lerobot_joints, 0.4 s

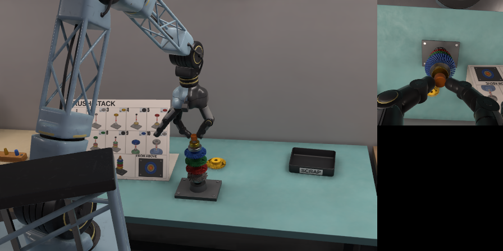R joints 40 24 0 111 0 44 -107, 525 -389 237, 1 -1 -100, 40 92 0, 15, tips 0 -20 175, 30 118 162, 0 18 178, -30 118 162. Torso joints 553. Camera -808 -191 975, 88 -12 -47, -18 -98 -8
{"j1.pos": 39.8, "j2.pos": 24.4, "j3.pos": -0.3, "j4.pos": 110.7, "j5.pos": 0.3, "j6.pos": 44.2, "j7.pos": -106.6, "grip.pos": 10, "thumb_x.pos": 0.0, "thumb_y.pos": -20.3, "thumb_z.pos": 175.3, "index_x.pos": 30.3, "index_y.pos": 118.3, "index_z.pos": 162.4, "middle_x.pos": 0.0, "middle_y.pos": 17.9, "middle_z.pos": 177.9, "ring_x.pos": -30.3, "ring_y.pos": 118.3, "ring_z.pos": 162.4, "t1.pos": 553.3}

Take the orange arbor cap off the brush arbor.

{"j1.pos": 43.9, "j2.pos": 23.4, "j3.pos": 0.2, "j4.pos": 107.4, "j5.pos": 0.2, "j6.pos": 48.3, "j7.pos": -113.8, "grip.pos": 0, "thumb_x.pos": 0.0, "thumb_y.pos": -3.2, "thumb_z.pos": 167.9, "index_x.pos": 30.3, "index_y.pos": 105.3, "index_z.pos": 171.1, "middle_x.pos": 0.0, "middle_y.pos": -11.0, "middle_z.pos": 164.2, "ring_x.pos": -30.3, "ring_y.pos": 105.3, "ring_z.pos": 171.1, "t1.pos": 553.3}
